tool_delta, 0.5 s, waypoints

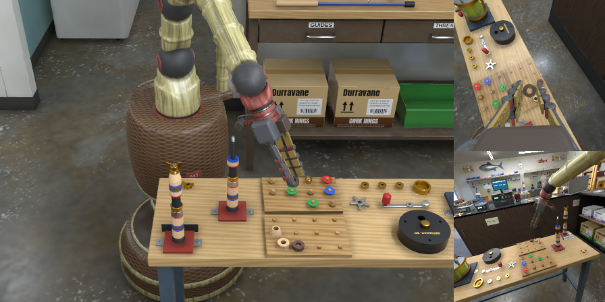R 168 944 1195, 41 89 -19, -40 -1 -92, 30. Base. Camera 1153, 0 59 81, 100 0 0

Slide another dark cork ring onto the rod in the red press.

R463489361469499562492 B500500500
